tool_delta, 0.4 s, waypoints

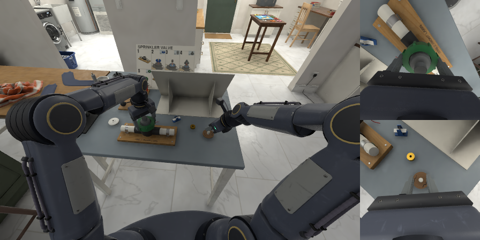R 153 536 470, -36 82 44, 78 0 63, 33. L -170 515 476, 0 100 0, -77 -1 -64, 83. Base. Head -6 46. Camera 605, 0 72 70, 100 0 0

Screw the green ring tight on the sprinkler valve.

R500500500 L500501501501500608487 B500500500
